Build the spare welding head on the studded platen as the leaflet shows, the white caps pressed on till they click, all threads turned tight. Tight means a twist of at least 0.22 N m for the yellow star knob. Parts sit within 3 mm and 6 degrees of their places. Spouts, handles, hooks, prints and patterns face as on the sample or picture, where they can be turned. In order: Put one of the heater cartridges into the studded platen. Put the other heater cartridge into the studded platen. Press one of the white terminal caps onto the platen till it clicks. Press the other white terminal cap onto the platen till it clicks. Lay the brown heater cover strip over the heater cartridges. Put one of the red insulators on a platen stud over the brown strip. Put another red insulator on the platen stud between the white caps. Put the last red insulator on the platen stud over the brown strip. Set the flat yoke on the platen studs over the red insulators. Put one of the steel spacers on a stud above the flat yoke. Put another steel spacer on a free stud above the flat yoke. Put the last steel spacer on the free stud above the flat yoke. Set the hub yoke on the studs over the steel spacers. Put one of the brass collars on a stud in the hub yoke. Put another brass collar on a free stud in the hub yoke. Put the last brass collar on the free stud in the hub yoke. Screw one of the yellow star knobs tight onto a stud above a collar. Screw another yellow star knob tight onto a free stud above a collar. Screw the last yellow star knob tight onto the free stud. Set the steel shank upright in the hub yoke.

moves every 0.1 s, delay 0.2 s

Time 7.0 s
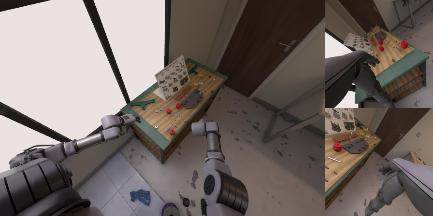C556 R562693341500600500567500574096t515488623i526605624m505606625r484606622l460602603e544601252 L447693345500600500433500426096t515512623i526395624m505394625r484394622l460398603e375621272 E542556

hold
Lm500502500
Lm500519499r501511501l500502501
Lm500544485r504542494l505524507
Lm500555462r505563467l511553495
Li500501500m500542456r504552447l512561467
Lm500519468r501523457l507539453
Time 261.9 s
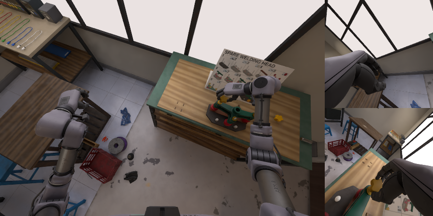C569 R588664333499600500408499539034t515521624i522570625m505571625r488543556l472541551e595630249 L402635317493594534519534408027t515474625i522432626m505433625r489460566l473462559e393638209 E500569

R500503500
hold
R500501500
hold
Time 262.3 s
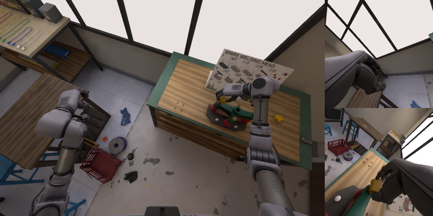C569 R588665333499600500408499539034t515521624i522570625m505571625r488543556l472541551e594631249 L402635317493594534519534408027t515474625i522432626m505433625r489460566l473462559e393638209 E500569

hold
R500502500t502515497i500493499m500492498
R500503500t503524493i499489497m500488495r500500501l500499500
R500504500t503528492i499487497m500486495
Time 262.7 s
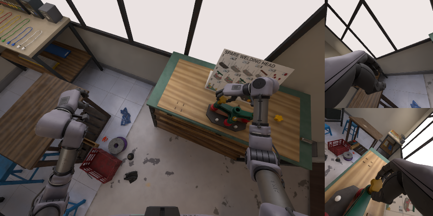C569 R588665333499600500408499539034t515521624i522570625m505571625r488543556l472541551e594631249 L402635317493594534519534408027t515474625i522432626m505433625r489460566l473462559e393638209 E500569

R500504500500503500500t503529491i499485496m500484494
R500503501500522500500
R500501500500539500500t502522494i499489497m500488496r500500499
R500500500500532500500t500508499i500496499m500496499r500500499
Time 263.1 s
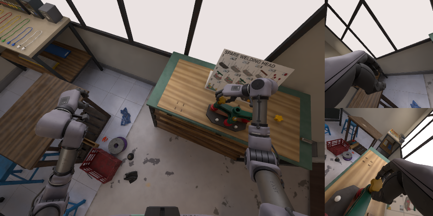C569 R588667333499600500413500549033t516522624i522569625m505570625r488543557l472540551e594632246 L402635317493594534519534408027t515474625i522432626m505433625r489460566l473462559e393638209 E500569

R500500500500515500500t501500500i500501500m500501500r500500501
Rt501499500r500500501
Ri500501500m500501500
Rt501500500i500501500m500501500
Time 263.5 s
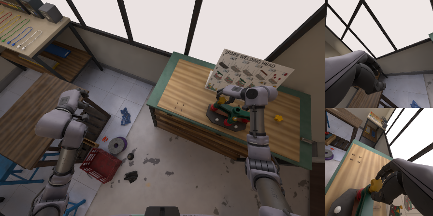C569 R588667333499600500430500571036t515520624i523570626m505572625r488543557l472540551e595635240 L402635317493594534519534408027t515474625i522432626m505433625r489460566l473462559e393638209 E500569

Rt501498500i500503500m500503500
R497499504t501494500i501509500m500507500r500499502l500499502
R493498507t500490500i501513500m500510500r500499505l500499504
R486498504t500494500i501508500m500506500r500499505l500499505
R480499498t499498500i500503500r500499505l500499505
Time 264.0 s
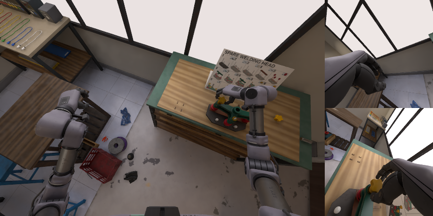C569 R587666334499600500430499571051t516513624i523579626m505579625r488542559l473539553e593636241 L402635317493594534519534408027t515474625i522432626m505433625r489460566l473462559e393638209 E500569

R476500501i500499500r500499504l500499504
R476500509500500499500t501504500r500499504l500499503
R484500519t501506500
R493499524t499509500l500500501
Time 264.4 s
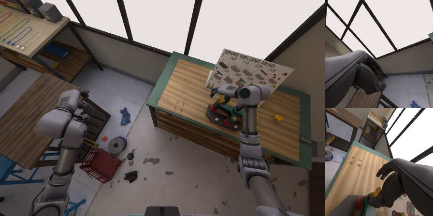C569 R578667335500600500430500571061t516505624i524582626m505582625r489541565l473538558e586639243 L402635317493594534519534408027t515474625i522432626m505433625r489460566l473462559e393638209 E500569

R506499524t497509500
R516499521t495506500
R524500511t495501500
R526500501t495498500
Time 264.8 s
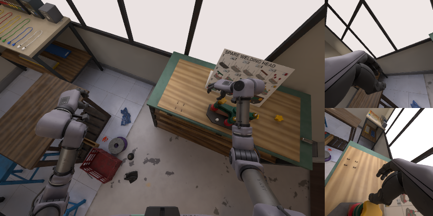C569 R579666344500600500430500572049t518517624i524582626m505582625r489540566l473538559e582636252 L402635317493594534519534408027t515474625i522432626m505433625r489460566l473462559e393638209 E500569

R523501489t496495500
R516501481t498493500
R506501476t500492500
R496501475t502492500
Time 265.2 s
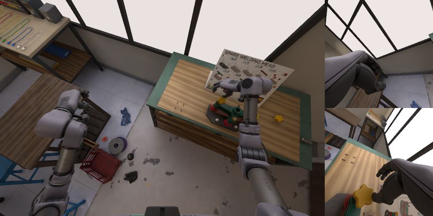C569 R587666342500600500430500571049t511518624i524582626m505582625r489540566l473538559e589634249 L402635317493594534519534408027t515474625i522432626m505433625r489460566l473462559e393638209 E500569

R485501480t504494500
R478501489t505497500
R476501500t505500500
R478501510t505504500
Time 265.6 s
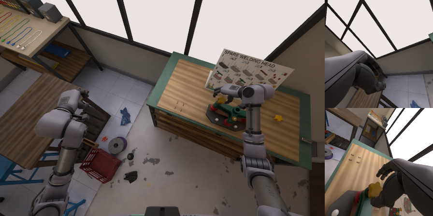C569 R583667334501600500430500571060t512506624i524582626m505582625r489540566l473538559e590637241 L402635317493594534519534408027t515474625i522432626m505433625r489460566l473462559e393638209 E500569

R485500519t503506501
R493499524t501508501
R505499524t498509500
R516499521t495507500
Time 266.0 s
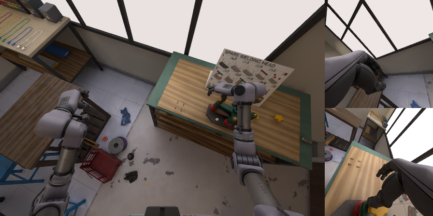C569 R576667340500600499430500572058t521508625i524582626m505582625r489540566l473538559e582638248 L401635317493594534519534408027t515474625i522432626m505433625r489460566l473462559e393638209 E500569

R524500511t494503500
R526500501t493498500
R524501489t495495500
R517501481t496492500
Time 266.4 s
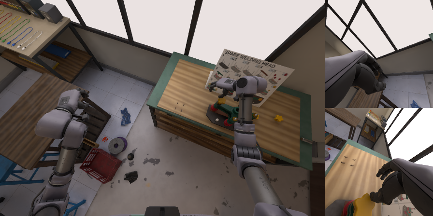C569 R583667345500600500430500572046t516520624i524582626m505582625r489540566l473538559e585634252 L402635317493594534519534408027t515474625i522432626m505433625r489460566l473462559e393638209 E500569

R507502476t499491500
R496502475t502491500
R485501480t504494500
R479501488t506497501
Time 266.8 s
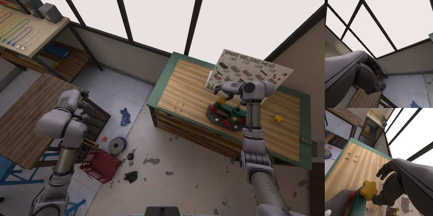C569 R587667337501600500430500571056t509511624i524582626m505582625r489540566l473538559e591635244 L402635317493594534519534408027t515474625i522432626m505433625r489460566l473462559e393638209 E500569

R476500501t506500501
R478500510t505503501
R485500519t503507500
R494500524t501509500
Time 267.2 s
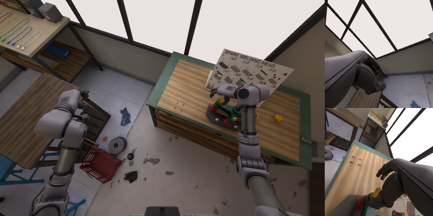C569 R578667335500600500430500571063t516504624i524582626m505582625r489540566l473538559e585639243 L402635317493594534519534408027t515474625i522432626m505433625r489460566l473462559e393638209 E500569

R506499525t498509500
R516499521t495507500
R524500511t494503500
R526501501t494498500
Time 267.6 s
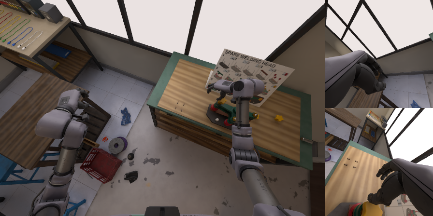C569 R579667344500600500430500572050t520517624i524582626m505582625r489540566l473538559e582636252 L402635317493594534519534408027t515474625i522432626m505433625r489460566l473462559e393638209 E500569

R524501490t495495500
R518501481t497492500
R507501475t499490500
R496502475t502490500
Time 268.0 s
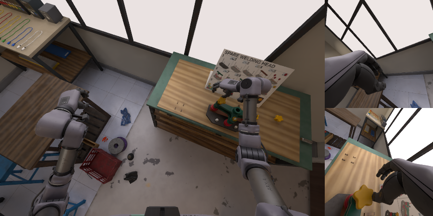C569 R587667342500600500430500571048t511518624i524582626m505582625r489540566l473538559e589634249 L402635317493594534519534408027t515474625i522432626m505433625r489460566l473462559e393638209 E500569

R485501481t504493500
R479501489t505498501
R477500500t505501501
R478500510t505504501
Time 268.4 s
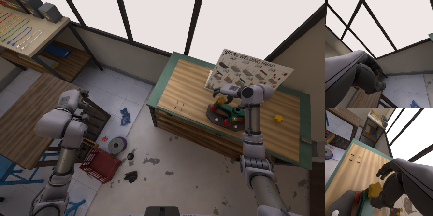C569 R583667334501600500430500571061t512505624i524582626m505582625r489540566l473538559e589638241 L402635317493594534519534408027t515474625i522432626m505433625r489460566l473462559e393638209 E500569

R485500519t504507500
R494500524t502509500
R506499524t499509500
R516499521t496507500
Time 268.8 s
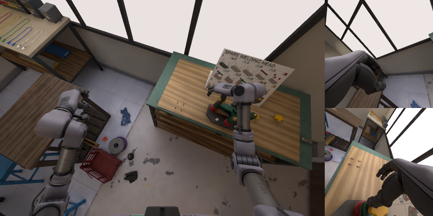C569 R576668339500600499430500572058t521508624i524582626m505582625r489540566l473538559e582638247 L401635317493594534519534408027t515474625i522432626m505433625r489460566l473462559e393638209 E500569

R524500512t494503500
R527500501t493498500
R524501490t494495500
R518501481t496491500
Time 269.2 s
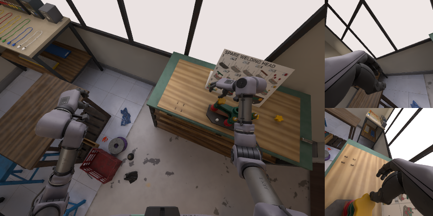C569 R583667345500600500430500572046t516521624i524582626m505582625r489540566l473538559e585634252 L402635317493594534519534408027t515474625i522432626m505433625r489460566l473462559e393638209 E500569

R507502476t499490500
R499502475t502490500
R498502480t504493501
R503502486500497501500t505497501
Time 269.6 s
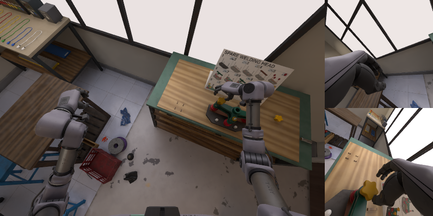C569 R587668337501600500430500571056t510511624i524582626m505582625r489540566l473538559e591636244 L402635317493594534519534408027t515474625i522432626m505433625r489460566l473462559e393638209 E500569

R505501492500481501500t505500501
R504500497500466500500t502504500
R501498501500472500500
Rt500504500
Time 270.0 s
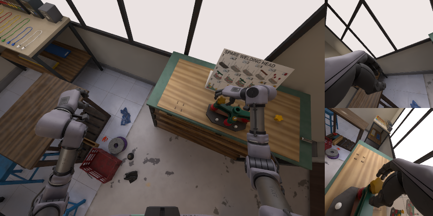C569 R588668333500600500415500553058t515509625i524582626m505582625r489540566l473538559e594633245 L402635317493594534519534408027t515474625i522432626m505433625r489460566l473462559e393638209 E500569

hold
R500501499500500500500
hold
R500500500500499500500
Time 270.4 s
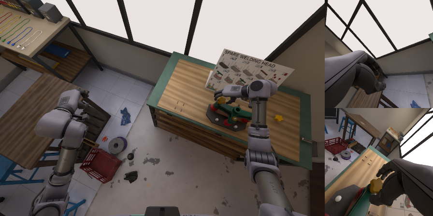C569 R588668333500600500410500543054t515512625i524582626m505582625r489540566l473538559e594632248 L402635317493594534519534408027t515474625i522432626m505433625r489460566l473462559e393638209 E500569

R500500500499496500500
R500500500500492500500t500501500i500498500m500498500
R500500501500490500500t500504500i500495500m500495500
R501500500500490500500m500495500
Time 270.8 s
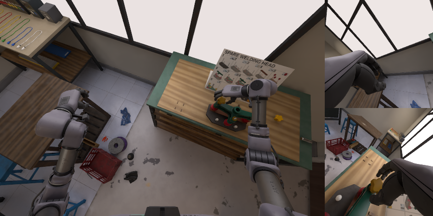C569 R588668333500600500408500538054t515513625i524581626m505581625r489540566l473538559e593631249 L402635317493594534519534408027t515474625i522432626m505433625r489460566l473462559e393638209 E500569

R501500500500494500500t500504500i500495500m500495500
Rt500504500i499494500m500495500
Rt500504500i499494500m500495500
R500500500t500504500i499494500m500495500
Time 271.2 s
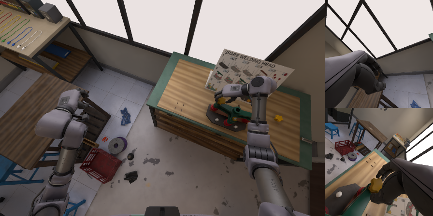C569 R588668333500600500405500530043t515517625i523575626m505575625r489540566l473538559e593630252 L402635317493594534519534408027t515474625i522432626m505433625r489460566l473462559e393638209 E500569

Rt500505500i500499500m500501500
R501500500500503500500t500505500m500501500
R501500500500522500500t500508499i499493499m500495499
R500501500500544499500t501521494i499484496m500487496r500500497l500500498
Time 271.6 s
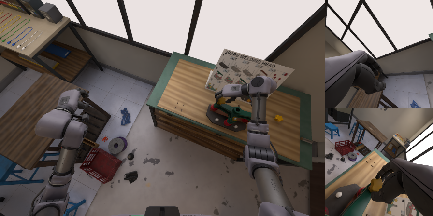C569 R588668333500600500405500531038t515521625i523574626m505574626r489540566l473538559e593630251 L402635317493594534519534408027t515474625i522432626m505433625r489460566l473462559e393638209 E500569

R500501500500556500500t503532489i498477494m500482494
R500500501500557500500t505537485i498475492m500482493r500500497l500500497
R500500501501559500500r500500497
R501500501501558499500m500484494l500500498
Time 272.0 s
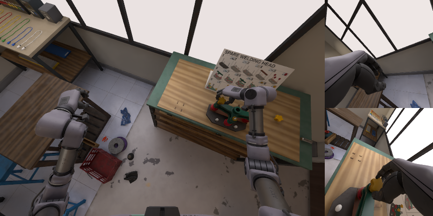C569 R588668333500600499446501584032t514524624i523573626m505570625r489540563l473538557e592638236 L402635317493594534519534408027t515474625i522432626m505433625r489460566l473462559e393638209 E500569

R501500501501560500500r500500497l500500498
R501500501500559500500r500500497l500500498
R502500501500559499500
R502500501499558499500t509536486m500485494r500501497l500501498
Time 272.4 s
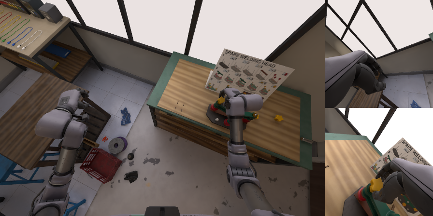C569 R588668333499600500525500597032t512523624i523572626m505569625r489541560l473538555e573647234 L402635317493594534519534408027t515474625i522432626m505433625r489460566l473462559e393638209 E500569

R502500500499559499500
R503499499499555498500
R502499499499537498500t513537485i498477493r500501499l500501498
R502499498500516499500
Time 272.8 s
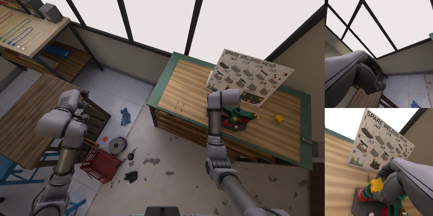C569 R588668334499600500587501550032t508523624i523572625m505569625r488541557l473539553e555645244 L402635317493594534519534408027t515474625i522432626m505433625r489460566l473462559e393638209 E500569

Rt518537485r500501499
hold
R503499498499501499500t514529492i498483496m500488496l500501500
R503499498499497499500t505510498i499494499m500496499
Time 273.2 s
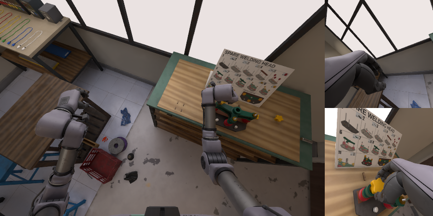C569 R588668334500600501592500539032t507523623i523572625m505569625r488543556l472539551e553645246 L402635317493594534519534408027t515474625i522432626m505433625r489460566l473462559e393638209 E500569

R502499498499493500500t499500500i500501500m500501500l500499500
Rt499500500l500499500
Rt499500500m500501500
R501497499500500500500t499500500i500500499m500501500
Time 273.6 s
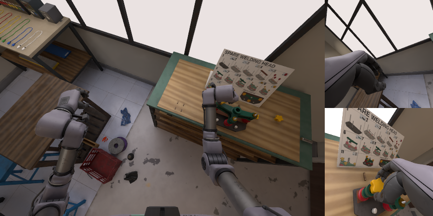C569 R588668333500600500589500545036t507521624i523574626m505570625r488543556l472539551e554645245 L402635317493594534519534408027t515474625i522432626m505433625r489460566l473462559e393638209 E500569

R501494499t499498499i500502500m500503500
R502488499t502492500i501505500m500507500r500499503l500499502
R501484500500496500500t506490500i501509500m500510500r500499505l500499505
R500488501500478500500t507492501i501509500m500509501r500499505l500498505
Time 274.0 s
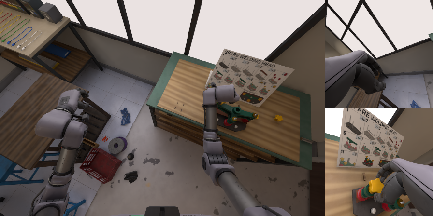C569 R589666333500600500589500545041t507519623i523577626m505574625r488542556l473539551e554645246 L402635317493594534519534408027t515474625i522432626m505433625r489460566l473462559e393638209 E500569

R500494501500457500500t505497501i500504500m500504501r500499506l500499505
R501499499500446500500t503500500i500499500m500501500r500499505l500500504
R502498499500446500500t502501500i500497500r500499504
R506493499500465500500i500497500
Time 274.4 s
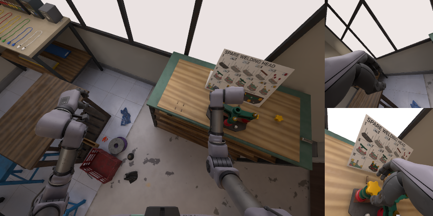C569 R589663333500600500557500582056t514512624i524584626m505582626r489541564l473537558e563647240 L402635317493594534519534408027t515474625i522432626m505433625r489460566l473462559e393638209 E500569

R514489497501484500500
R528488495501496501500r500500501
R542489492500498501500
R552491490500497500500
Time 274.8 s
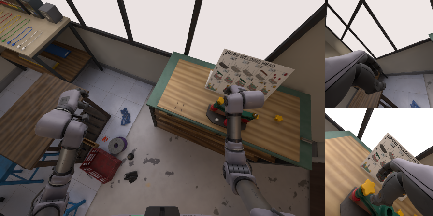C569 R594659332500600500529500596054t515512624i524581626m505581625r489540566l473538559e580644235 L401635317493594534519534408027t515474625i522432626m505433625r489460566l473462559e393638209 E500569

R554495490500496500500
R553500490500496501500
R553502490500497501500
R554506490500497500500
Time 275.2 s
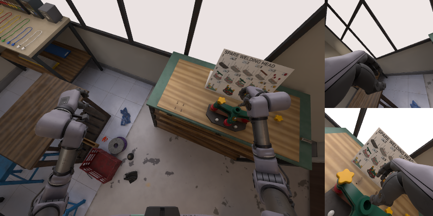C569 R616657328500600500524500597054t515512624i524581626m505581625r489540566l473538559e606632226 L402635317493594534519534408027t515474625i522432626m505433625r489460566l473462559e393638209 E500569

R553510490500497500500
R551515490501496500500
R550519490501496500500
R548524491500496500500
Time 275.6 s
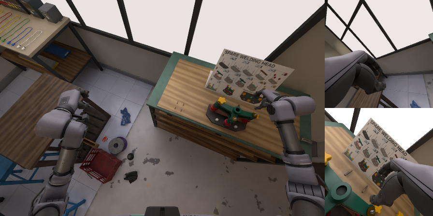C569 R637661324500600500519501598054t515512624i524581626m505581625r489540566l473538559e621618220 L402635317493594534519534408027t515474625i522432626m505433625r489460566l473462559e393638209 E500569

R544530492500497500500
R537536493500497499500
R531541494500497499500
R524547496500497499500
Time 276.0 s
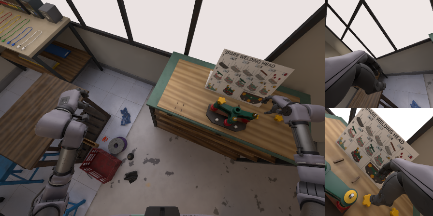C569 R656672321500600500514500599054t515512624i524581626m505581625r489540566l473538559e622616222 L402635317493594534519534408027t515474625i522432626m505433625r489460566l473462559e393638209 E500569

R517548498500497499500
R508542498
R502532499
R500518500
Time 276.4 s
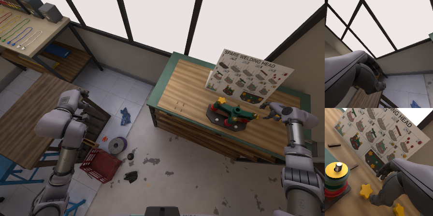C569 R663691320500600500510500599054t515512624i524581626m505581625r489540566l473538559e615621234 L402635317493594534519534408027t515474625i522432626m505433625r489460566l473462559e393638209 E500569

R500507501500500500500
hold
R500499500
hold
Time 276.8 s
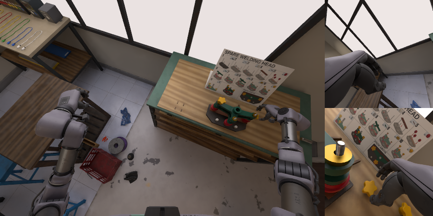C569 R664695320500600500510500599054t515512624i524581626m505581625r489540566l473538559e613622237 L402635317493594534519534408027t515474625i522432626m505433625r489460566l473462559e393638209 E500569

hold
R497503500
R494508500
R493514500
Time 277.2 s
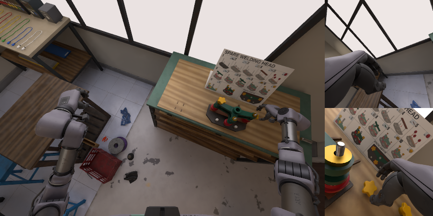C569 R663695320500600500510500599054t515512624i524581626m505581625r489540566l473538559e613622237 L402635317493594534519534408027t515474625i522432626m505433625r489460566l473462559e393638209 E500569

R495517500t500502500i500498500m500498500
R497515501t500505500i500495500m500495500
R498510501
R500505500t500504500i500495500m500495500
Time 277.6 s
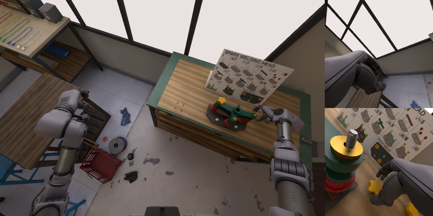C569 R661702320500600500510500599050t515514624i523579626m505579625r489540566l473538559e610623240 L402635317493594534519534408027t515474625i522432626m505433625r489460566l473462559e393638209 E500569

Rt500504500i499495500m500495500
Rt500504500i499494500m500495500
Rt500504500i499494500m500495500
Rt500504500i499494500m500495500
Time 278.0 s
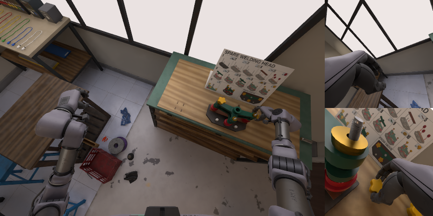C569 R661703320500600500510500599039t515519624i523573626m505573625r489540566l473538559e609623241 L402635317493594534519534408027t515474625i522432626m505433625r489460566l473462559e393638209 E500569

Rt500503500i500498500m500499500
Rt501510499i500496499m500497499r500500498l500500499
Rt501517497i500494498m500495498r500500497l500500497
Rt501518496i499492498m500493497
Rt501518496i499490498m500490497r500500497
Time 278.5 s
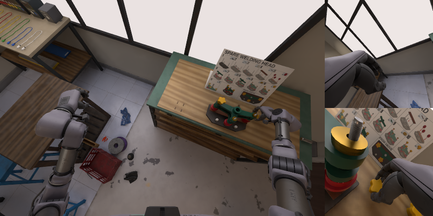C569 R661703320500600500510500599036t515520625i523570626m505571625r489540565l473538559e609623241 L402635317493594534519534408027t515474625i522432626m505433625r489460566l473462559e393638209 E500569

R500499500r500500497l500500498
R500492500l500500498
R500482500500499500500r500500497l500500498
R499469500500495500500l500501498
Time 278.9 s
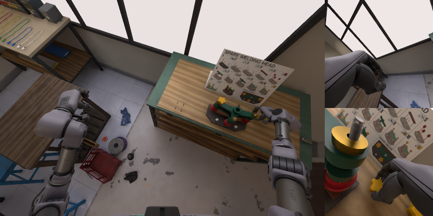C569 R661703320500600500510500599034t515521624i523570626m505571625r489540561l473538556e610623240 L402635317493594534519534408027t515474625i522432626m505433625r489460566l473462559e393638209 E500569

R496458499500490500500
R493456498500485500500r500501497l500501498
R491460497500482500500
R489465497500481501500
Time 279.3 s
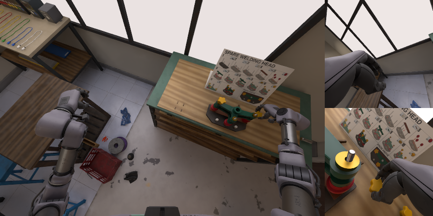C569 R660689319500600500501500600034t515521624i523570626m505571625r489540559l473539553e617620230 L402635317493594534519534408027t515474625i522432626m505433625r489460566l473462559e393638209 E500569

R486465497501480501500r500501499l500501499
R484467496500480501500
R483469495500480501500
R481470495500480501500
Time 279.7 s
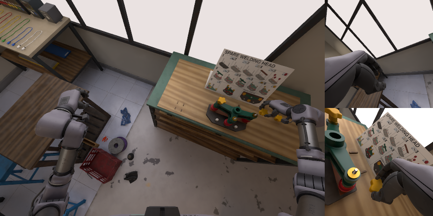C569 R655675318501600500474500597034t515521624i523570626m505571625r488542556l472539552e624612225 L402635317493594534519534408027t515474625i522432626m505433625r489460566l473462559e393638209 E500569

R479470495500480501500
R476472494500480501500
R475474494500480501500
R474477493500480501500
